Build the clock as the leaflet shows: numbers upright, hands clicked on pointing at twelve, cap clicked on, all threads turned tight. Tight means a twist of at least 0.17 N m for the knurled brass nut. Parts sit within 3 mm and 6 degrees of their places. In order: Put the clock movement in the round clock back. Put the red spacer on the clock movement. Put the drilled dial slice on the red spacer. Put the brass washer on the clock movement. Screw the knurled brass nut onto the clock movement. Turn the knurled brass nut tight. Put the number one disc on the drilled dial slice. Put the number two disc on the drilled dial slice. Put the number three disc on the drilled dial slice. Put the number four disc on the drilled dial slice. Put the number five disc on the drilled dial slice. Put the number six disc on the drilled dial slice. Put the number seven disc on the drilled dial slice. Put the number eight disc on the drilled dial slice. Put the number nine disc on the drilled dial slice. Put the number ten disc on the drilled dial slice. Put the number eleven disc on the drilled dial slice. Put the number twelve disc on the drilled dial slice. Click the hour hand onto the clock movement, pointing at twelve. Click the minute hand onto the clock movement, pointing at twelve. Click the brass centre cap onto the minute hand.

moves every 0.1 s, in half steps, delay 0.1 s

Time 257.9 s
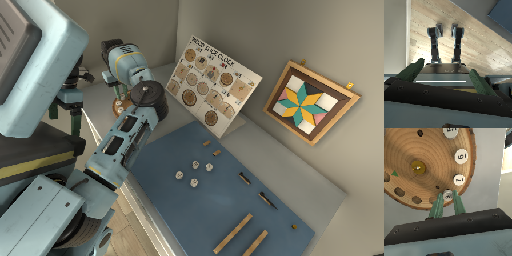C547 R438641418500600500423500436022e481588354 L418612344484593466580492441110e367586405

R500510500
hold
hold
R500502500500500500510
hold
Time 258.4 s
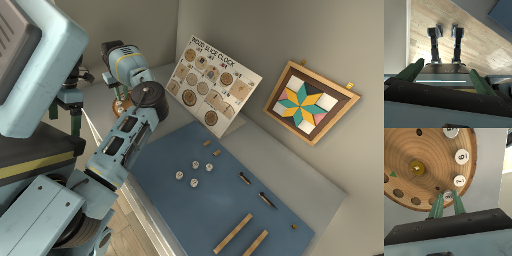C547 R438642418500600500423500436022e482589354 L418612344484593466580492441110e367586405

hold
hold
R500490500
R500474500
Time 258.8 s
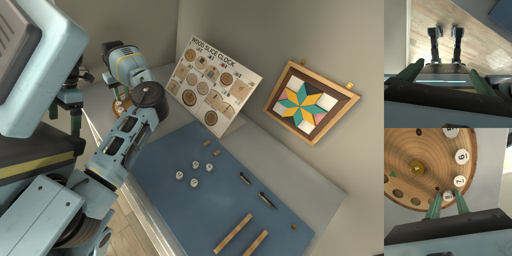C547 R438642418500600500423500436032e482589354 L418612344484593466580492441110e367586405

R513458489500504500500
R537450468500510500500
R566458448501516502500
R588478433500522500500
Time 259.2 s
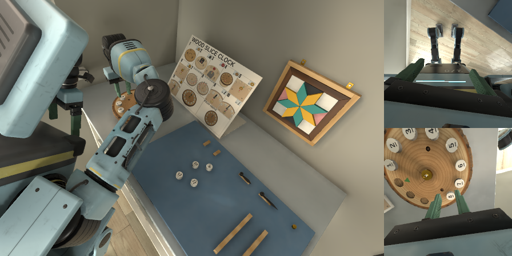C547 R443633414500600500420500440032e485585351 L418612344484593466580492441110e367586405

R595496426500524500500
R597502423498526501500e591494421
R598500421498526501500
R598500421498526501500
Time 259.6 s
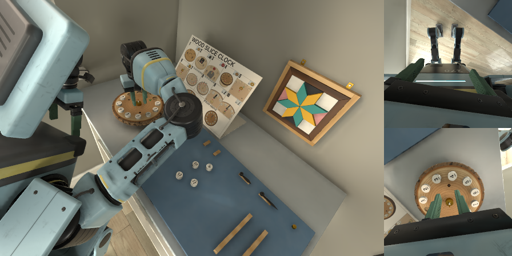C547 R464632398500600501410500456032e506583336 L418612344484593466580492441110e367586405

R598500421498526501500
R600502422498524501500
R598502422499524498500e554512401
R598500422499526498500e545512401
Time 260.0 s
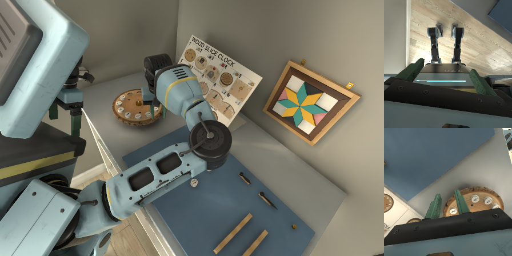C547 R485631381499600501404500473032e522585316 L418612344484593466580492441110e367586405

R596500421498526501500e538516399
R597502423498524501500
R597502423500524500500
R598500422500524500500
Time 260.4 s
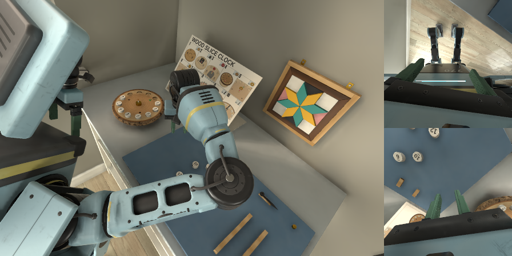C547 R507632364500600501400500492032e531589294 L418612344484593466580492441110e367586405

R598500421497524499500
R595504424497526499500
R584518435500522500500
R566542448500516500500
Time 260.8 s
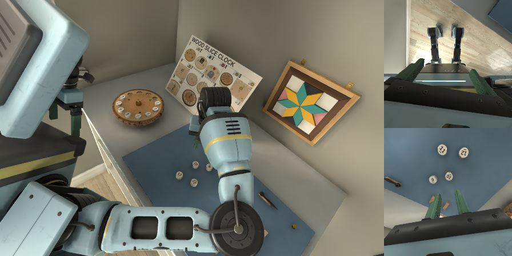C547 R528632347500600501401500511032e533596274 L418612344484593466580492441110e367586405

R541554467499510498500
R522554485499506498500
R507540495
R502520499
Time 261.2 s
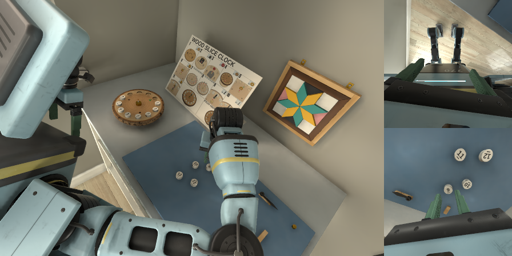C547 R535643341500600500402500518032e533602265 L418612344484593466580492441110e367586405

hold
hold
hold
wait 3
R497510499
